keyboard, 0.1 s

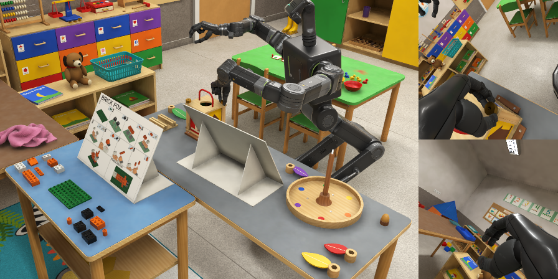R -66 741 2296, -77 64 -1, -64 -77 0, 26, tips 15 26 124, 24 67 126, 6 67 126, -10 41 66, -21 40 60. L 79 906 1898, 0 100 0, 23 0 -97, 17, tips 15 -31 124, 24 -64 125, 6 -63 124, -10 -42 56, -22 -42 51. Base. Camera 1812, 1 51 86, 100 -2 0

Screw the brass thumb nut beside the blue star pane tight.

L> e6 x13 thumb 0 8 2 index 1 -5 1 middle 0 -3 1
